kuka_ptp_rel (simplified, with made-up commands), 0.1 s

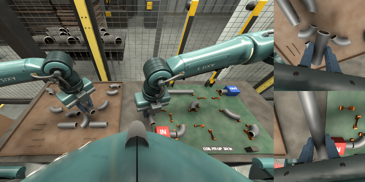R joints 101 25 -103 125 -87 77 -96, 310 -50 99, 0 0 -100, 25 -97 0, 26. L joints 88 60 -91 130 -92 89 -57, 341 213 99, -1 1 -100, 80 -61 -1, 26. Torso joints 337. Base. Head 0 49. Camera 107 0 471, 66 0 -75, 0 -100 0

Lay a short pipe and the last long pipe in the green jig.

R: PTP_REL {A1 1.36, A2 5.01, A3 -1.55, A4 2.17, A5 0.08, A6 -0.47, A7 4.14}
R: GRIP(1.0)
L: PTP_REL {A1 1.15, A2 -5.53, A3 -1.02, A4 -1.97, A5 0.39, A6 -0.06, A7 -0.16}
L: GRIP(1.4)
SET_torso({t1 -1.0})
